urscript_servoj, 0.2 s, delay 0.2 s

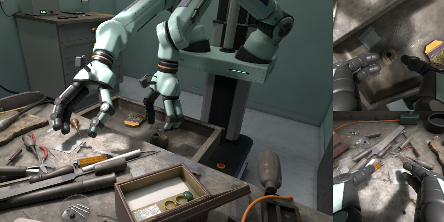R joints -22 79 -44 46 53 27 50, 974 -62 140, 71 20 -68, 14 -98 -14, 73, tips 0 -48 177, 15 47 178, -15 47 178. L joints -34 71 -39 68 9 54 53, 748 37 70, 15 -2 -99, -41 -91 -4, 50, tips 0 43 170, 15 -30 160, -15 -30 160. Torso joints 449. Camera 1310 371 453, -78 -43 -45, -51 86 6
servoj([-0.3883, 1.3759, -0.7690, 0.8048, 0.9208, 0.4753, 0.8782]) # right
rq_move(133) # right
set_thumb([0.000, -0.048, 0.177]) # right
set_index([0.015, 0.047, 0.178]) # right
set_middle([-0.015, 0.047, 0.178]) # right
servoj([-0.5974, 1.2308, -0.6862, 1.1906, 0.1511, 0.9379, 0.9309]) # left
rq_move(171) # left
set_thumb([0.000, 0.043, 0.170]) # left
set_index([0.015, -0.030, 0.160]) # left
set_middle([-0.015, -0.030, 0.160]) # left
set_torso([0.449])

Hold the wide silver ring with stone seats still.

servoj([-0.3882, 1.3770, -0.7703, 0.8029, 0.9200, 0.4764, 0.8797]) # right
servoj([-0.5550, 1.2783, -0.6848, 1.0527, 0.0802, 1.1161, 0.8801]) # left
rq_move(197) # left
set_thumb([0.000, 0.032, 0.161]) # left
set_index([0.015, -0.027, 0.160]) # left
set_middle([-0.015, -0.028, 0.160]) # left
